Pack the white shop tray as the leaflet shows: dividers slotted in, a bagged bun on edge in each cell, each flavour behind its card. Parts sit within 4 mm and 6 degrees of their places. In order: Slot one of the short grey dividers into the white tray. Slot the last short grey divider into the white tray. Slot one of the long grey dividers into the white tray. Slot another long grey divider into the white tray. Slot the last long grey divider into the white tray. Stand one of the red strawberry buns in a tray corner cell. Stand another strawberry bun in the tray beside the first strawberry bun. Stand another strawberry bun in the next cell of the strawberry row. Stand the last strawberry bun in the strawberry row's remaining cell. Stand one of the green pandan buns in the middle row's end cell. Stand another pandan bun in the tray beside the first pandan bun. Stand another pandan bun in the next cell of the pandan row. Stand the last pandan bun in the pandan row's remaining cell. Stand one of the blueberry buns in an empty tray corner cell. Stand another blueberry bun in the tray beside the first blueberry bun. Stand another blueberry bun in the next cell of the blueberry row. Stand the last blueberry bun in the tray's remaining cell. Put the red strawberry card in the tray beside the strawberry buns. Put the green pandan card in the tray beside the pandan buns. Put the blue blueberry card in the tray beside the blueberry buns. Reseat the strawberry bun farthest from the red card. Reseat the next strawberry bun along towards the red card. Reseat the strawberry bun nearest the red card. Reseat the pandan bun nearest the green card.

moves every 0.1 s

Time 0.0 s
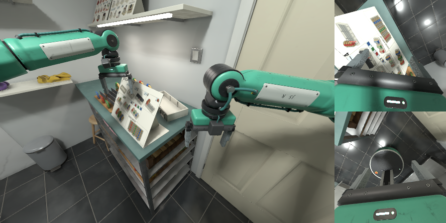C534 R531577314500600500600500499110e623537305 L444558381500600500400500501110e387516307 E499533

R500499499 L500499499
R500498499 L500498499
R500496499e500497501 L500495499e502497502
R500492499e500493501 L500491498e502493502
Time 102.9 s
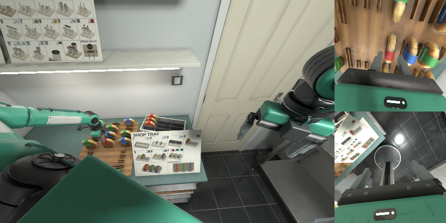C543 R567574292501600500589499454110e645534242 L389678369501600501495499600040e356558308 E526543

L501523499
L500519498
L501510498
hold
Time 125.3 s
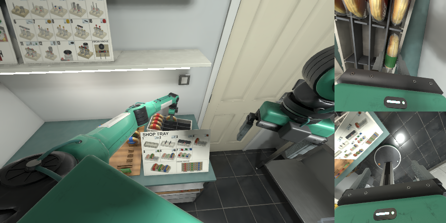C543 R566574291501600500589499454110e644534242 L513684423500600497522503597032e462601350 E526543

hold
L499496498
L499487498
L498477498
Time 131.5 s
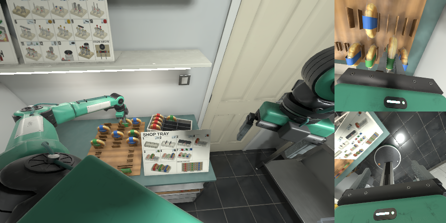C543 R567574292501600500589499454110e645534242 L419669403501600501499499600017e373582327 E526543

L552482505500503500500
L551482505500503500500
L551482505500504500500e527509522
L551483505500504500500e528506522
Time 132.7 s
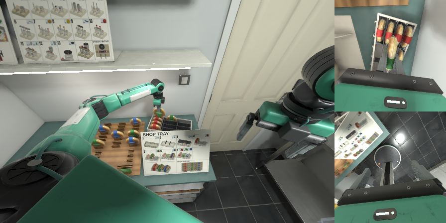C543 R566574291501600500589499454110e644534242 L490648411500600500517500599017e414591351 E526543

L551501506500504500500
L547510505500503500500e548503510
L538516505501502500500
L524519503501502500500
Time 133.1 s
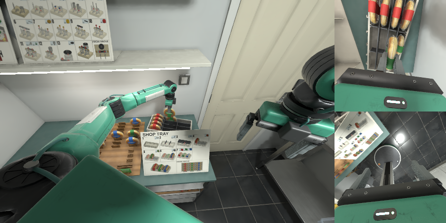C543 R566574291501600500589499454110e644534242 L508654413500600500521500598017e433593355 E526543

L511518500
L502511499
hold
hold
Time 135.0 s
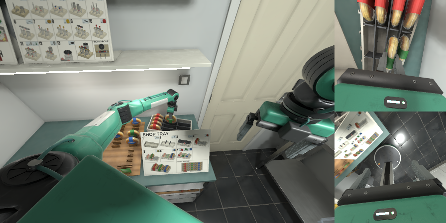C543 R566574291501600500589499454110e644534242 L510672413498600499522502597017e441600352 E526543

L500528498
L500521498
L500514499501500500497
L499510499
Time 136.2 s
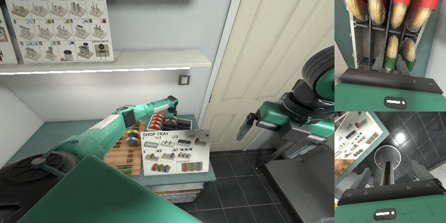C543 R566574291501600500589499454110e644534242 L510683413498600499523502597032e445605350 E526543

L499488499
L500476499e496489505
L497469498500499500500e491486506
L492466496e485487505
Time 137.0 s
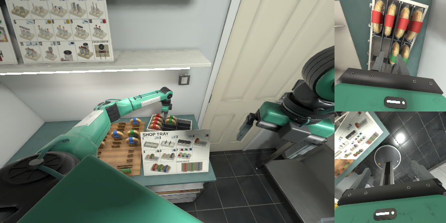C543 R566574291500600500589500454110e644534242 L497662409498600500518501598032e423597352 E526543

L449485480500494500500
L449489480499494500505
L449494479499495499500
L449497479500495499503
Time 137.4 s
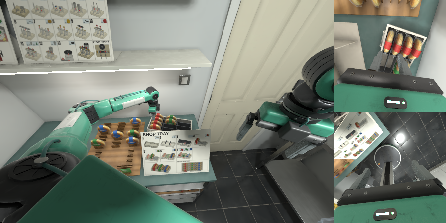C543 R566574291500600500589500454110e644534242 L475657401499600500510500600041e400593345 E526543

L449499479500495500500
L448500479500494500500
L448503479500494499500e460480475
L450506479500495499500
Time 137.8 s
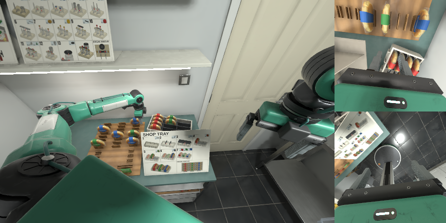C543 R566574291501600500589499454110e644534242 L452658393500600500501500600044e381586334 E526543

L455512481500496500500
L462518484500496500500
L476520490
L489518494500499500500
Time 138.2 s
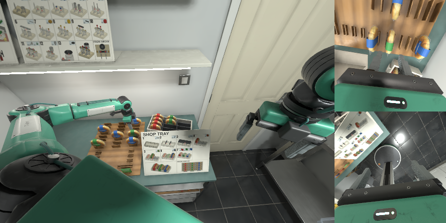C543 R566574292501600500589499454110e645534242 L436666388501600501496499600044e371581326 E526543

L497511497
L499503498
L500499498500500500500
L500498498
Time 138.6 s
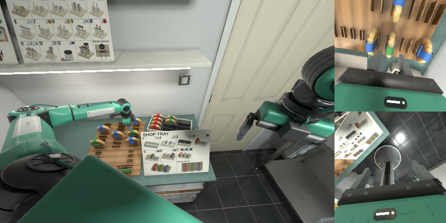C543 R566574291501600500589499454110e644534242 L435669387501600500495500600044e370581325 E526543

L500500499500500500497
L501509499
L502519498500500501500
L501525498
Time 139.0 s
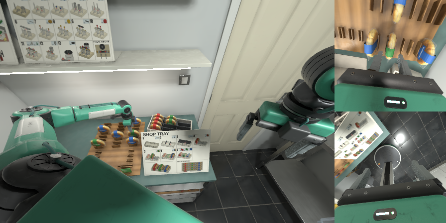C543 R566574292501600500589499454110e644534242 L435673387500600500496500600041e372583326 E526543

L500526498
L501523498
L500518499
L500510499
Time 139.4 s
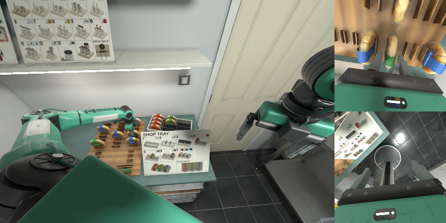C543 R566574291501600500589499454110e644534242 L435684387500600500495500600041e374588327 E526543

hold
hold
L501498498500500500474
hold
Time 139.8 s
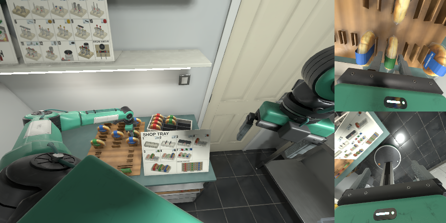C543 R566574291501600500589499454110e644534242 L435685387500600500495500600034e375589327 E526543

hold
hold
L500497499
L500488499
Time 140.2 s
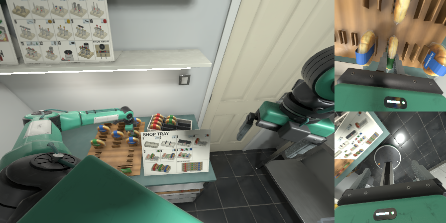C543 R566574292501600500589499454110e644534242 L435685387500600500495500600016e375589327 E526543

L501478499
L502470499
L505467499
L515465503500501500500
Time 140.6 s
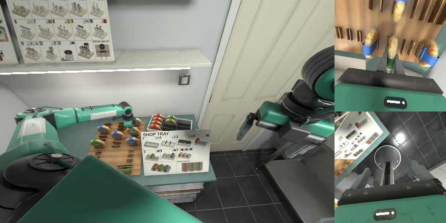C543 R566574291501600500589499454110e644534242 L436673387500600500495500600016e372584326 E526543

L529466507500503500500
L540469510500504500500e520506519
L546473511500505500500e526508523
L549476512500505500500
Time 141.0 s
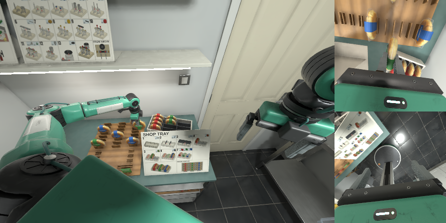C543 R567574292501600500589499454110e645534242 L449661390500600500500500600016e380586333 E526543

L549479512500505500500
L550481512500506500500
L551483513500506500500
L552485513500505500500
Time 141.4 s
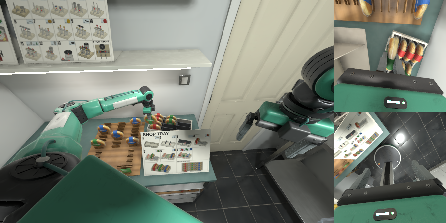C543 R566574291501600500589499454110e644534242 L473652396500600500510500600016e396591343 E526543

L553488512500505500500
L553494512501506500500
L552500511501506500500
L546507509500505500500
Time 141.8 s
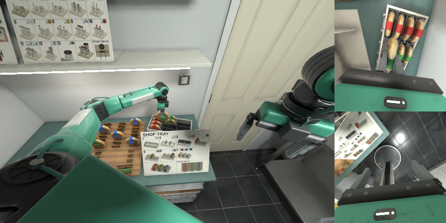C543 R566574291501600500589499454110e644534242 L496650402500600499518501598016e417594351 E526543

L537513507500504500500
L524518504e528505504
L511518501501501500500
L503511500
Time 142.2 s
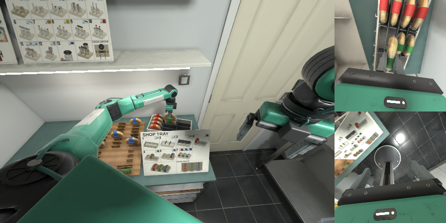C543 R566574291501600500589499454110e644534242 L508657404499600499522501598016e429596353 E526543

hold
hold
hold
hold
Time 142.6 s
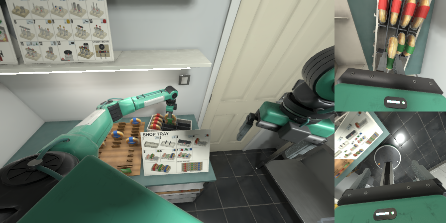C543 R566574291501600500589499454110e644534242 L508658404500600500522500598016e429597353 E526543

hold
hold
hold
hold
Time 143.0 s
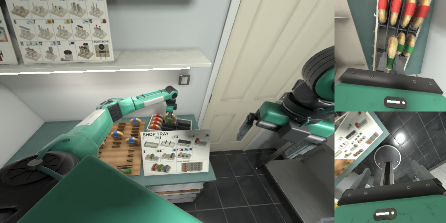C543 R566574291501600500589499454110e644534242 L508658404500600500522500598016e429597353 E526543

hold
hold
hold
hold
L498507498500500501500
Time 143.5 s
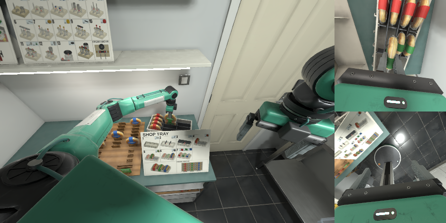C543 R566574291501600500589499454110e644534242 L508658404500600500522500598016e429597353 E526543

L498516497500500502500
L499525497
L499530498
L499532499
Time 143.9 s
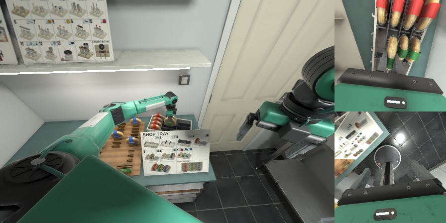C543 R566574291501600500589499454110e644534242 L507670403498600499522501598016e431601352 E526543

L499531499500500500505
L500526498
L500520498
L500513499
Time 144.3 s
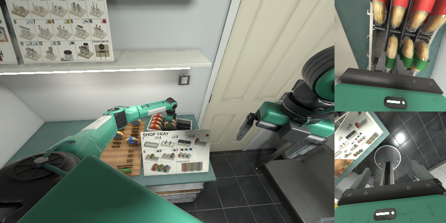C543 R566574291501600500589499454110e644534242 L508681403498600499522502597022e434606349 E526543

L499508499
L499504499
hold
hold
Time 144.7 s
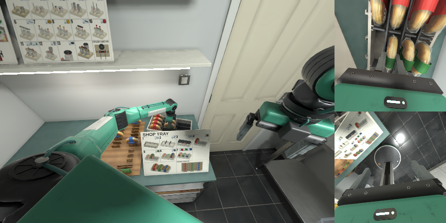C543 R566574291501600500589499454110e644534242 L507683403498600499522501597022e435607349 E526543

L500499499500500500510
hold
hold
hold
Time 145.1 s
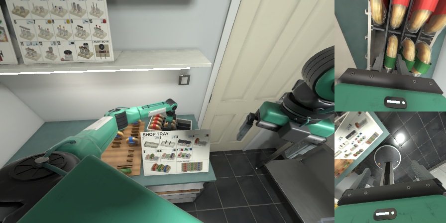C543 R566574291501600500589499454110e644534242 L508683404498600499522501597032e435607349 E526543

L500497498
L500488498
L499479499
L497477499
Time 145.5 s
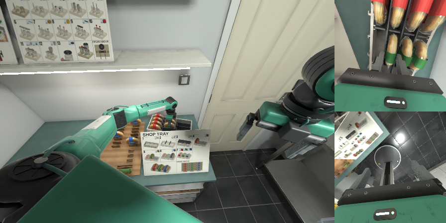C543 R566574291500600500589499454110e644534242 L507678403498600499522501597032e434605350 E526543

L493480497e491490504
L482483493500499500500
L469486489500498500500
L458487486500497499500
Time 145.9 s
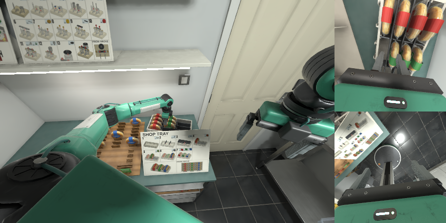C543 R566574291500600500589500454110e644534242 L498671400498600500520501598032e423601350 E526543

L452487484500497499500
L451487484500497500500
L451488483500497500500
L452488484500497500500
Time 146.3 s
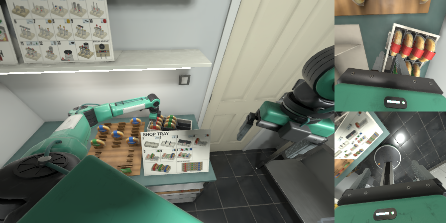C543 R566574291501600500589499454110e644534242 L476666394499600500516500599032e402597344 E526543

L452488484500498500503
L451488483499498500500
L451487484499497500500
L452488484500497500503
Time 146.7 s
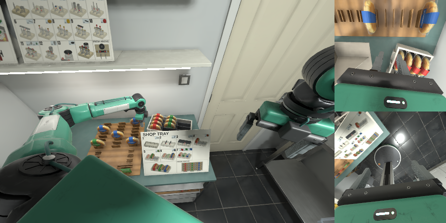C543 R566574291501600500589499454110e644534242 L455661389499600500512500599038e383589335 E526543

L452488483500497500505
L452488483500497500500
L452488483500497500500
L452488483500497500500
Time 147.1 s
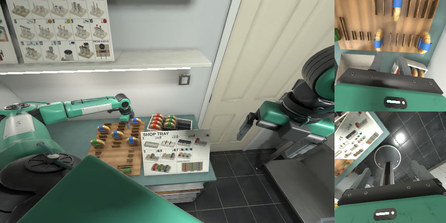C543 R566574291501600500589499454110e644534242 L436657383499600500508500600040e368577324 E526543

L452489484500497499504
L451493484500497499500
L451496484500498500500
L450498485500498500500
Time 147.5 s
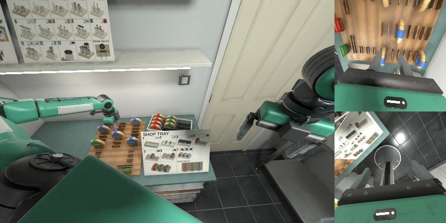C543 R567574292501600500589499454110e645534242 L412654376500600501504499600044e358562312 E526543

L449501486500497500500
L450503486500497500500
L450505486500497500500
L450507486500497500500e495484485
